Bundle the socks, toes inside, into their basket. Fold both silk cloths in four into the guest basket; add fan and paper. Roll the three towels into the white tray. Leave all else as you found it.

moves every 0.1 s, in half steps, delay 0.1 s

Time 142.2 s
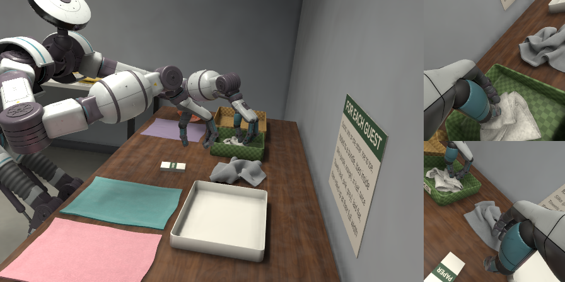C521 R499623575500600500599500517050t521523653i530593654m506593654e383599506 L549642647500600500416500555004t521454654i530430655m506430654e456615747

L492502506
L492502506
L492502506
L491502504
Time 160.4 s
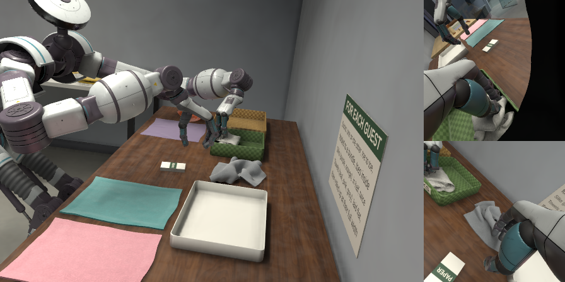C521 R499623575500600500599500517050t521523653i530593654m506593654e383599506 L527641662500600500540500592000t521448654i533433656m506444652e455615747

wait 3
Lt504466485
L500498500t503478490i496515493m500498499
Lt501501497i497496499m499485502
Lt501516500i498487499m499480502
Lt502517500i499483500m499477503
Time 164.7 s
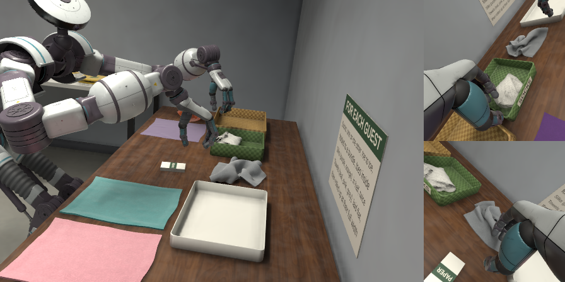C521 R499623575500600500599500517050t521523653i530593654m506593654e383599506 L521618679500600500426500567031t522468653i530417654m506417654e442609781

hold
L500500500
hold
hold
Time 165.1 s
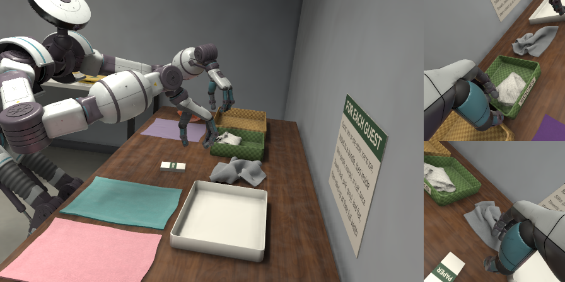C521 R499623575500600500599500517050t521523653i530593654m506593654e383599506 L521618680500600500422500562031t522468653i530417654m506417654e441609782

B499502500
B497507500
B496512500
B494518500
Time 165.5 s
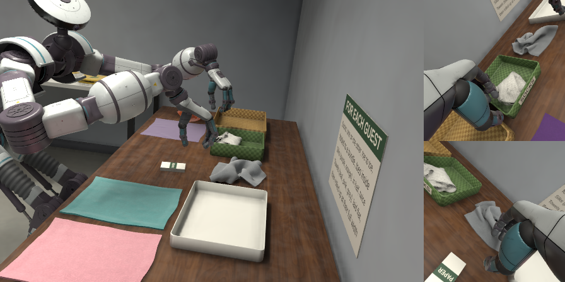C521 R498623577500600500599500517050t521523653i530593654m506593654e382599509 L520618682500600500422500562031t522468653i530417654m506417654e441609784

B492522500
B490527500
B489530500
B488533499
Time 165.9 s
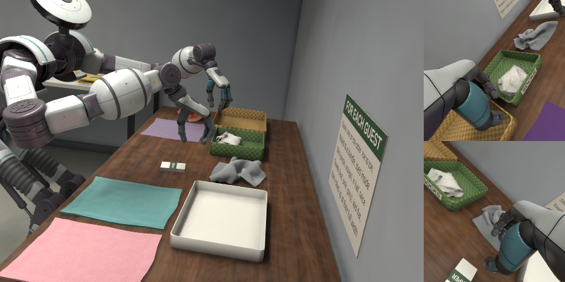C521 R496623588500600500599500517050t521523653i530593654m506593654e380599520 L518618693500600500422500562031t522468653i530417654m506417654e438609795

B487536499
B486538500
B486539500
B486539500
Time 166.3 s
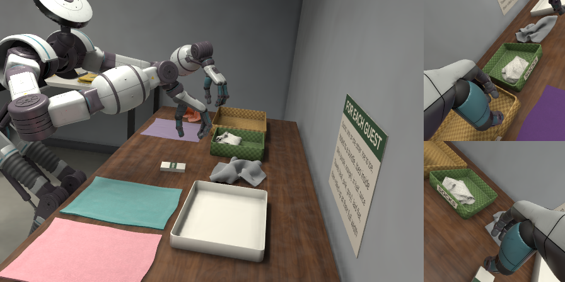C521 R493623604500600500599500517050t521523653i530593654m506593654e376599535 L514618709500600500422500562031t522468653i530417654m506417654e435609811

B486539499
B486538500
B486537500
B487535500
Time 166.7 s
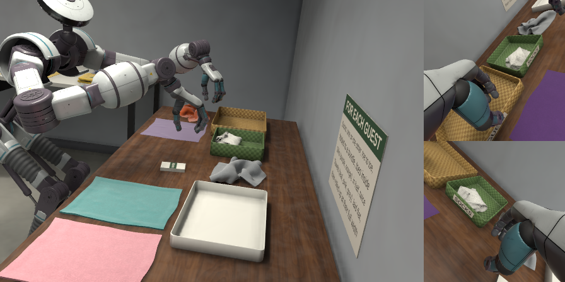C521 R490623618500600500599500517050t521523653i530593654m506593654e374599548 L512618723500600500422500562031t522468653i530417654m506417654e433609823

B488532499
B490528499
B492524500
B493520500
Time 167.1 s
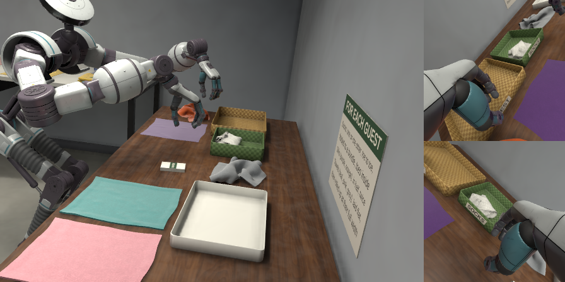C521 R486623632500600500599500517050t521523653i530593654m506593654e370599564 L508617737500600500422500563031t522468653i530417654m506417654e430609839

B494515500
B496510500
hold
hold
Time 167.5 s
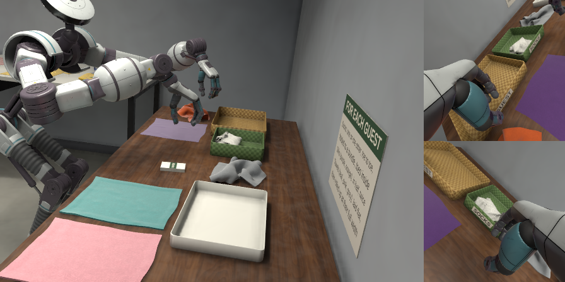C521 R485623637500600500599500517050t521523653i530593654m506593654e369599568 L507617742500600500422500563031t522468653i530417654m506417654e429609844

hold
R492506516500504500500t500503500i500498500m500498500 L487508493500492500500t500502500i500498500m500498500
R484508535500510500500t500505500i500496500m500495500 L469514489499484498500
R479510549499512498500 L459518486499480498500
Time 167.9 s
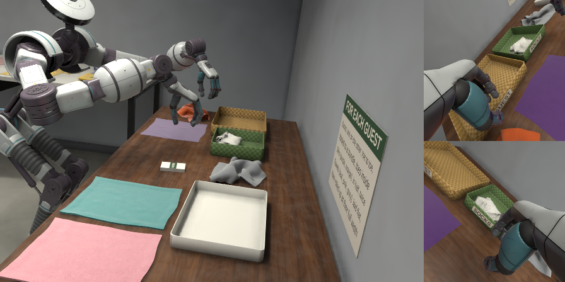C521 R484624640500600500599500514046t522525653i530591654m506591654e370600569 L505619740500600499419500558033t522469653i530415654m506415654e428610845

R480512546500512497500t500504500i500496500m500495500 L461516485500480500500
R481514545502512499500t500504500i500496500m500496500 L464518482500482500500
R480514543500512500500t500501500i500499500m500499500 L463520481502482499500
R481512545500512500500t501511498i500493499m500497499 L464520482502480499500
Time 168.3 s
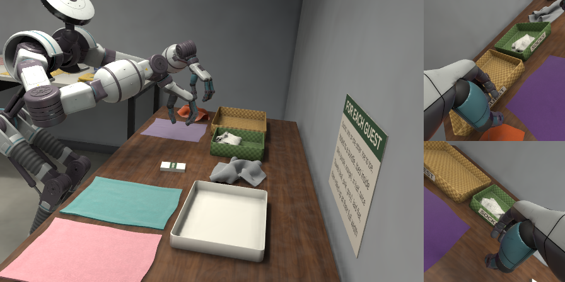C521 R481626648501600500600499506037t522529653i530587654m506586654e371601570 L498622737501600499412501548034t522469653i530415654m506415654e427612845

R480512546500512500500t500501500i500499500m500499500 L462518484500480500500
R481512545500512500500t500507499i500496500m500497500e519506511 L462516484500482500500
R480514543500512500500t499496501i500502501m500501501e519504511 L463518485500482500500
R480514540500510500500 L466520488502484499500
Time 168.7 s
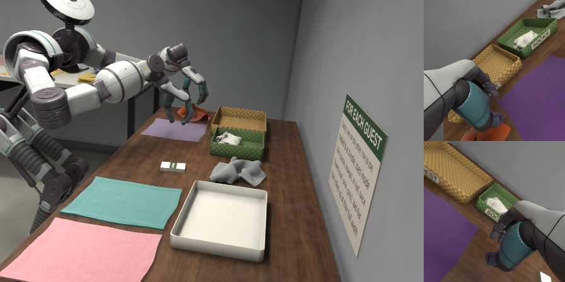C521 R476629658502600500600498496029t522535653i530584654m506584654e376603573 L489626734502600499406502534034t522469653i530415654m506415654e427615844

R480518536500508500500 L468524494502486499500
R479518531500508500500 L469524496500488500500
R477518533500508500500 L470526497500488500500
R477518533500506500500 L472526496500488500500e497508500
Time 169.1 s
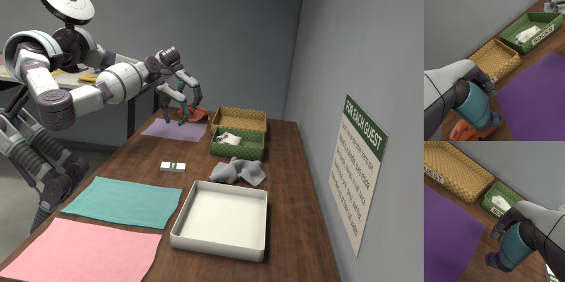C521 R473632664502600500600498491034t521531653i530585655m506585655e378605575 L484630733502600499403502526034t522469653i530415654m506415654e426617844

R480518533500506500500 L472524496501488502500
R480518530500508500500 L472522496501488502500
R480516530500508500500 L472522496500488500500
R486512521 L480516497
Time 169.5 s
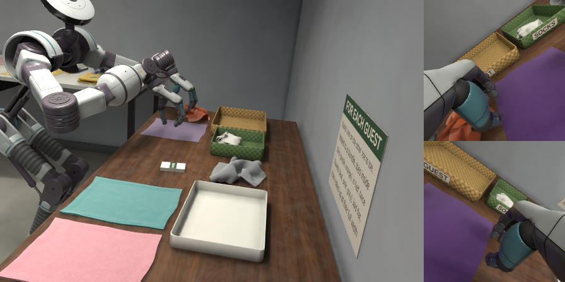C521 R468636672502600500599498485034t521531653i530585655m506585655e382609578 L477636732502600499401502516034t522469653i530415654m506415654e425621843

hold
hold
hold
hold
hold
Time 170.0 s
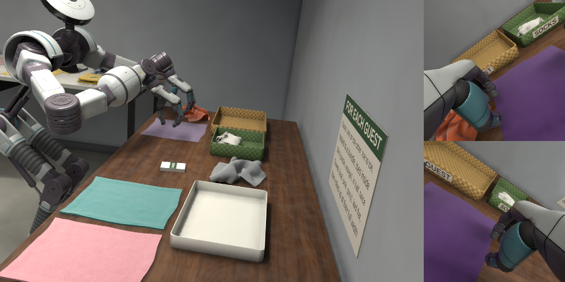C521 R467637673502600500599498485034t521531653i530585655m506585655e383609579 L476637732502600500401502515034t522469653i530415654m506415654e425621843

R500500503
hold
R500500503
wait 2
R501508502 L500510500
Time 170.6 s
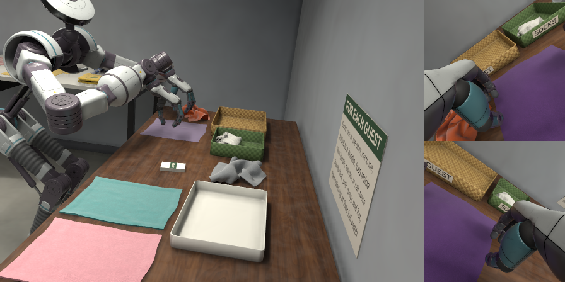C521 R467637673502600500599498485034t521531653i530585655m506585655e383609579 L476637732502600500401502515034t522469653i530415654m506415654e425621843

R501518504e501502502 L501518502
R500524507e501504502 L500524503
R502522506 L500524503
R500524507 L501524502
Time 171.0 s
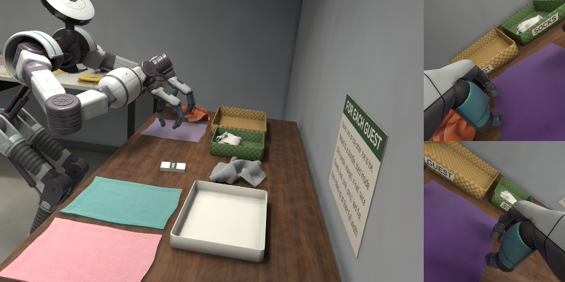C521 R467640674502600500599498485034t521531653i530585655m506585655e383610580 L476640732502600500401502515034t522469653i530415654m506415654e424623844

R500524507 L501524502
R500522507 L501522502
R502522506 L500522503
R502522506 L500522503
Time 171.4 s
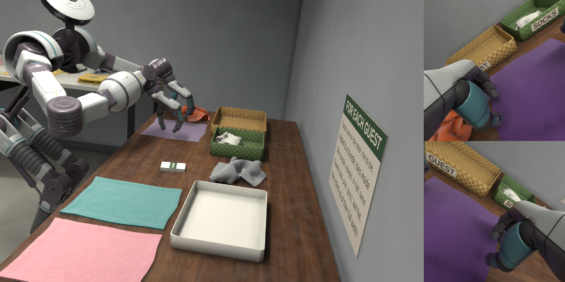C521 R467644675502600500599498485034t521531653i530585655m506585655e383612580 L476644733502600500401502516034t522469653i530415654m506415654e423625844

R501522504 L498522501
R500514503 L500514500
hold
R500500500
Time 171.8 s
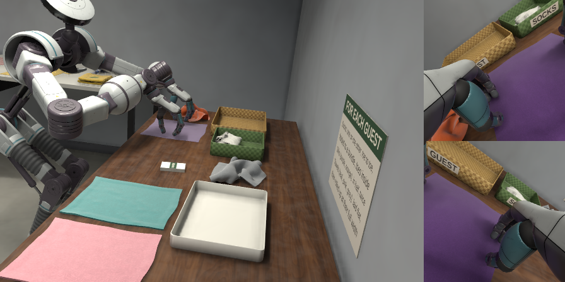C521 R468648676502600500599498485034t521531653i530585655m506585655e383615581 L476649733502600500401502515034t522469653i530415654m506415654e421627845

L500500500
hold
R500504500 L500506500
R500510500 L500512500e498498501
R500512500 L500516500
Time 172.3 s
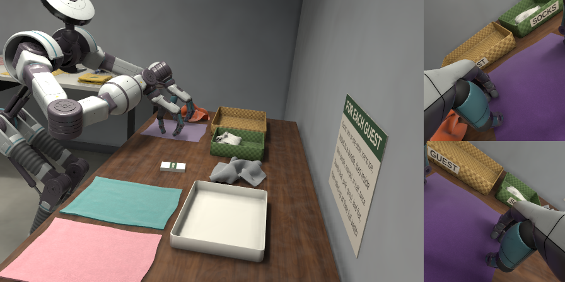C521 R468649676502600500599498485034t521531653i530585655m506585655e383615581 L476650733502600500401502515034t522469653i530415654m506415654e421627845

R500510500 L500514500
R500506500
R500504500
hold
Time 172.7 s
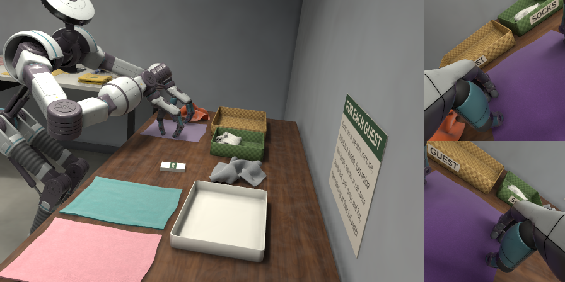C521 R468651676502600500599498484034t521531653i530585655m506585655e383616581 L476651733502600499401502515034t522469653i530415654m506415654e421627846

hold
R500504500
R500506500 Lt499500501
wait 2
Rt500499500
Lt500501500
Rt500501500i500498500m500498500 Lt500498500i500501500m500502500
Rt500504500i500495500m500495500 Lt500494500i500504500m500505500
Ri500494500m500495500
Rt500504500i500494500m500495500 Lt500494499i500504500m500505500
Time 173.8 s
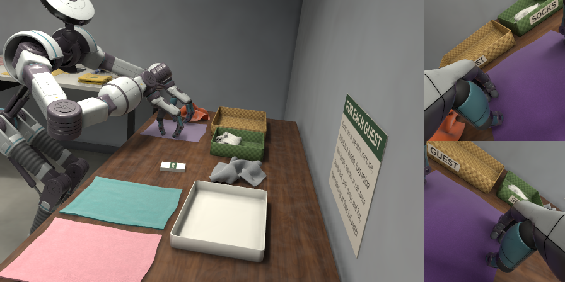C521 R467651676502600500599498485030t521532653i530582655m506582655e383616581 L476651733502600499401502515029t521466654i530417654m506418654e421627845

Rt500504500i500494500m500494500 Lt500494499i500504500m500505500
Rt500504500i500494500 Lt500494499i500504500m500505500
Rt500504500i500494500m500494500 Lt500496500i500504500m500505500
Rt500505500i500494500m500494500 Lt500497500i500504500m500505500
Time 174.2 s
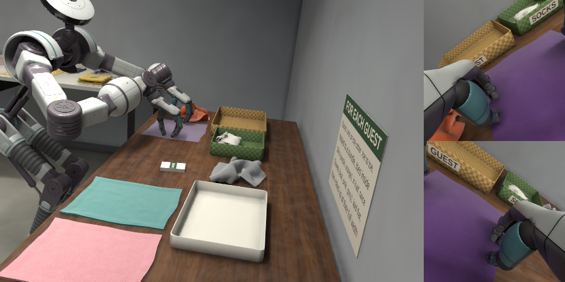C521 R467651676502600500599498485021t521535653i530576655m506577655e383616581 L476651733502600499401502515019t521461653i530421654m506423655e421627846

Rt500505500i500494500m500494500 Lt500497500i500504500m500505500
Rt500505500i500494500m500494500 Lt500496500i500504500m500505500
Rt500505500i500494500m500494500 Lt500495500i500504500m500505500
Rt500506500i500493500m500494500 Lt500495500i500504500m500505500
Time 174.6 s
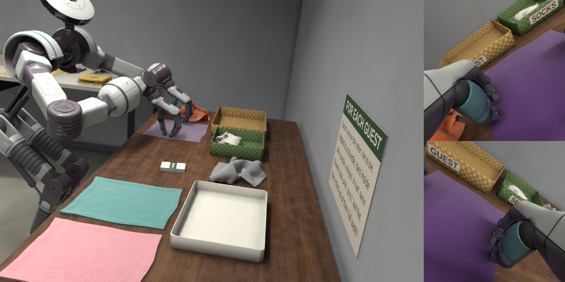C521 R467651676502600500599498485008t521540653i530568655m506569655e383616581 L476651733502600499401502515009t521458653i530426654m506430655e421627846

Rt500506500i500493499m500494500 L503504500t500495500i500505500m500505500
Rt500506500m500494500 Lt500495500i500505500m500505500
Rt500507499 Lt500494500i500505500m500505500
Rt500507499m500498499 Lt500494500i500505500m500505500
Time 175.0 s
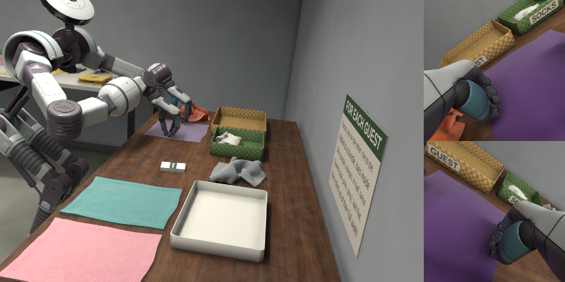C521 R467651676502600500599498485000t521545654i530562655m506563655e383616581 L476651733502600499401502515000t522454654i530431655m506435655e421627846

Rt500507499 Lt500494500i500505500
Rt500507499 Lt499493499i500506499
Rt500507499 Lt500493498i500504499m500502499
Rt500508499 Lt501483494i499510496m500505497
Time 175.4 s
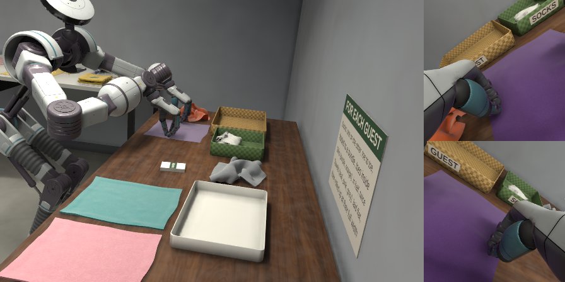C521 R467651676502600500599498485000t521548654i530563655m506561654e383616581 L476651733502600499401502515000t522450655i530435655m506439655e421627846

Rt501514495i500490496m500496498 Lt502472488i499517492m501508495
Rt503525490i499483493m501492496 Lt504466484i498522490m501510494
Rt504534484i498476489m501489494 Lt504467485
Li497521490
